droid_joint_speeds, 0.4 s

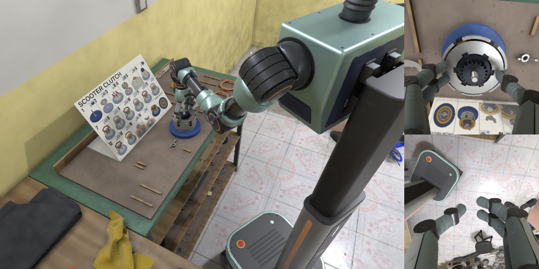R joints -21 20 136 19 -112 66, 286 -277 158, 1 0 -100, 64 -77 1, 16, tips 0 -17 146, 12 16 147, -12 16 147. L joints 28 -6 71 -5 -99 -57, 565 188 107, 0 0 -100, -51 86 0, 73, tips 0 47 145, 12 -43 147, -12 -42 147. Torso joints 891. Base. Camera -291 648 940, 59 -38 -71, -55 -83 -1

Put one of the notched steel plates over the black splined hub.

[0.00, 0.00, 0.00, 0.00, 0.00, 0.00, 0.88, 0.000, 0.000, 0.000, 0.000, 0.000, 0.000, 0.000, 0.000, 0.000, 0.00, 0.00, 0.01, 0.00, -0.01, 0.00, 0.38, 0.000, 0.032, 0.002, 0.000, -0.033, 0.003, 0.000, -0.036, 0.003, 0.000, 0.000, 0.000, 0.000]
